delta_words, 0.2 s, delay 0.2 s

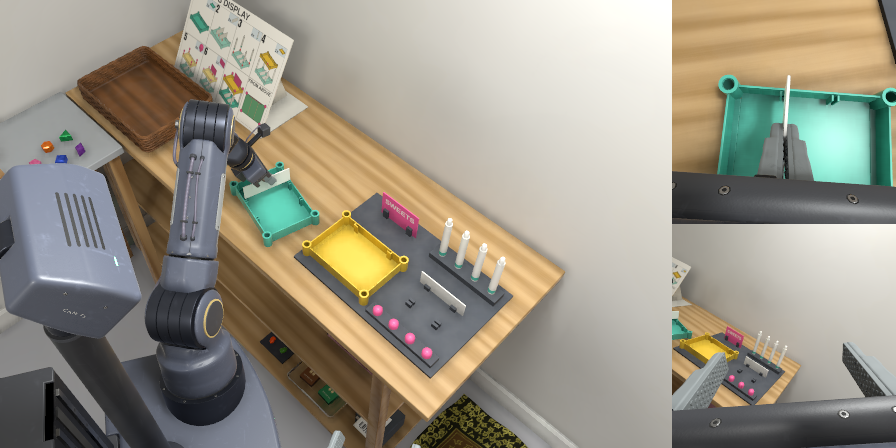R 52 880 296, 37 7 93, 85 -43 -31, 110. L -171 1250 1115, 43 87 25, 50 0 -87, 2. Base. Camera 1327, 0 79 61, 100 0 0

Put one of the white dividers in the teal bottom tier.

R right 0 tipaway 0 L left 1 down 9 away 2 ccw 1 close 2 B500500500
